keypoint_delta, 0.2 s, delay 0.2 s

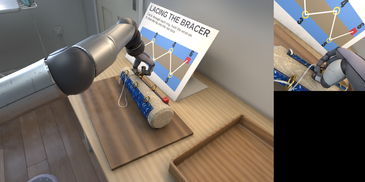R 21 416 597, -21 97 -10, 94 22 26, 0, tips 15 34 91, 15 48 91, 5 36 58, -8 35 51. Base. Camera 509, 1 63 77, 100 -1 0

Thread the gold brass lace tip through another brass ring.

R504502500499500502500500500t500500499i500499500m500500500r500499501 B500500500
